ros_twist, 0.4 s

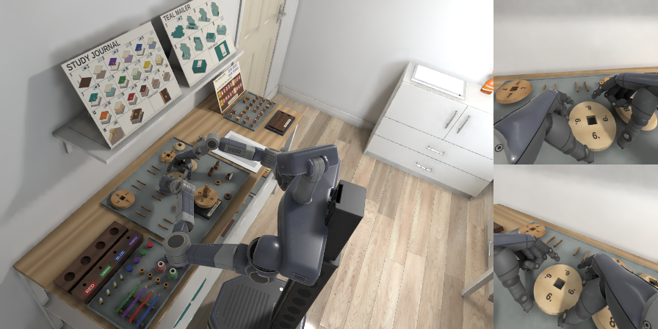R 601 -246 35, 1 47 -88, 100 1 2, 68, tips 15 -10 123, 15 104 124, 6 43 74, -10 41 66, -22 39 59. L 600 -177 34, 3 -59 -81, -100 -3 -1, 69, tips 15 10 123, 15 -104 124, 6 -43 74, -10 -41 66, -21 -39 59. Base. Camera 106 822 1321, 12 -70 -70, -94 -31 15

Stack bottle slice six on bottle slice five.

right_twist: {linear: {x: -0.001, y: 0.000, z: -0.032}, angular: {x: 0.00, y: 0.00, z: 0.00}}
right_gripper: {position: 0.068}
right_thumb: {thumb_x: 0.000, thumb_y: 0.000, thumb_z: 0.000}
right_index: {index_x: 0.000, index_y: 0.000, index_z: 0.000}
right_middle: {middle_x: 0.000, middle_y: 0.000, middle_z: 0.000}
right_ring: {ring_x: 0.000, ring_y: 0.000, ring_z: 0.000}
right_little: {little_x: 0.000, little_y: 0.000, little_z: 0.000}
left_twist: {linear: {x: -0.001, y: -0.001, z: -0.033}, angular: {x: 0.00, y: 0.00, z: 0.00}}
left_gripper: {position: 0.069}
left_thumb: {thumb_x: 0.000, thumb_y: 0.000, thumb_z: 0.000}
left_index: {index_x: 0.000, index_y: 0.000, index_z: 0.000}
left_middle: {middle_x: 0.000, middle_y: 0.000, middle_z: 0.000}
left_ring: {ring_x: 0.000, ring_y: 0.000, ring_z: 0.000}
left_little: {little_x: 0.000, little_y: 0.000, little_z: 0.000}
cmd_vel: {linear: {x: 0.000, y: 0.000}, angular: {z: 0.000}}
